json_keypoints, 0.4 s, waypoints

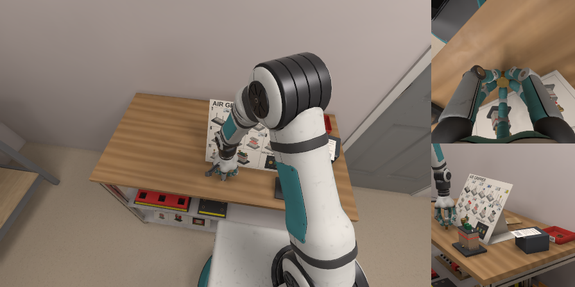R 435 227 37, 0 0 -100, 100 1 0, 25, tips 0 -20 147, 17 -6 147, 12 16 147, -12 17 147, -19 -6 147. Base. Camera 13 200 867, 56 9 -82, 16 -99 0
{"arm": {"points": [435.5, 227.4, 156.6, 413.2, 227.1, 36.6, 457.7, 227.4, 36.6], "thumb": [0.0, -19.9, 146.7], "index": [17.4, -5.5, 147.4], "middle": [11.7, 16.2, 146.9], "ring": [-12.4, 16.8, 146.9], "little": [-19.2, -6.1, 147.1]}, "base": [0.0, 0.0, 0.000]}

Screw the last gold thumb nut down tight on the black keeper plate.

{"arm": {"points": [434.7, 214.0, 174.0, 421.7, 212.3, 54.1, 447.1, 215.1, 54.0], "thumb": [0.0, -5.8, 140.7], "index": [2.4, -0.5, 137.4], "middle": [-0.3, 0.2, 136.9], "ring": [-1.5, 2.9, 136.9], "little": [-1.4, 0.0, 137.0]}, "base": [0.0, 0.1, 0.000]}
